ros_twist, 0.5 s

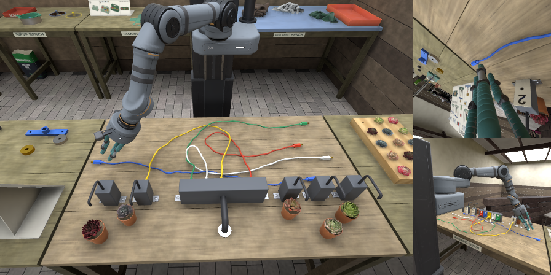R 547 -434 79, -1 -58 -82, 0 82 -58, 28. Base. Camera 1082 -66 719, -69 2 -72, 3 100 0

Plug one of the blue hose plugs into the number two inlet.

twist: {linear: {x: -0.014, y: -0.052, z: -0.044}, angular: {x: 0.01, y: -0.01, z: -0.10}}
gripper: {position: 0.028}
cmd_vel: {linear: {x: 0.000, y: 0.000}, angular: {z: 0.000}}
